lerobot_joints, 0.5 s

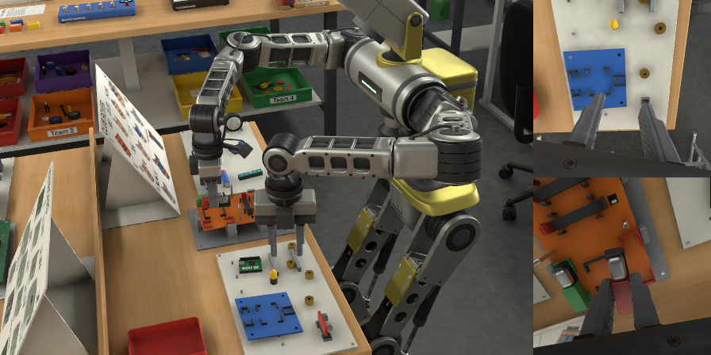R joints 98 6 -104 69 -77 82 -106, 502 3 89, -1 0 -100, 24 97 -1, 18. L joints 123 60 -122 101 -75 85 -74, 437 317 151, 0 0 -100, -94 34 0, 38. Torso joints 400. Base. Camera 769 1293 948, -25 -81 -53, -95 32 -5
{"right_j1.pos": 98.4, "right_j2.pos": 6.3, "right_j3.pos": -103.6, "right_j4.pos": 68.6, "right_j5.pos": -77.3, "right_j6.pos": 81.8, "right_j7.pos": -105.7, "right_grip.pos": 17, "left_j1.pos": 123.4, "left_j2.pos": 59.8, "left_j3.pos": -121.7, "left_j4.pos": 101.2, "left_j5.pos": -74.6, "left_j6.pos": 84.9, "left_j7.pos": -73.7, "left_grip.pos": 34, "t1.pos": 400.1, "forward.pos": 0.0, "left.pos": 0.0, "turn_left.pos": 0.0}

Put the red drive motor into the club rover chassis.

{"right_j1.pos": 95.0, "right_j2.pos": 1.4, "right_j3.pos": -103.9, "right_j4.pos": 62.8, "right_j5.pos": -79.0, "right_j6.pos": 80.4, "right_j7.pos": -115.0, "right_grip.pos": 0, "left_j1.pos": 123.4, "left_j2.pos": 59.8, "left_j3.pos": -121.7, "left_j4.pos": 101.2, "left_j5.pos": -74.6, "left_j6.pos": 84.9, "left_j7.pos": -73.7, "left_grip.pos": 34, "t1.pos": 400.2, "forward.pos": 0.1, "left.pos": 0.0, "turn_left.pos": 0.0}
